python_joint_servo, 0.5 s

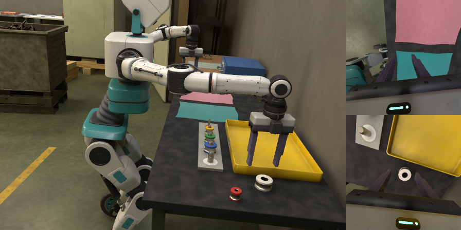R joints 96 58 -93 43 -89 95 -105, 512 -587 85, -1 1 -100, 100 0 -1, 79. L joints 108 60 -90 123 -73 98 -26, 360 241 152, 0 0 -100, 100 0 0, 55. Torso joints 281. Base. Camera 122 -1426 567, 9 93 -36, 100 -7 7
right.servo_j([1.678, 1.007, -1.626, 0.743, -1.548, 1.654, -1.832])
right.gripper.move(0.079)
left.servo_j([1.893, 1.047, -1.565, 2.147, -1.280, 1.717, -0.447])
left.gripper.move(0.055)
torso.move(0.281)
base.move(0.000, 0.000, 0.000)

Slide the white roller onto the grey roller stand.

right.servo_j([1.669, 0.934, -1.627, 0.563, -1.561, 1.638, -1.942])
left.servo_j([1.893, 1.047, -1.566, 2.146, -1.280, 1.717, -0.448])
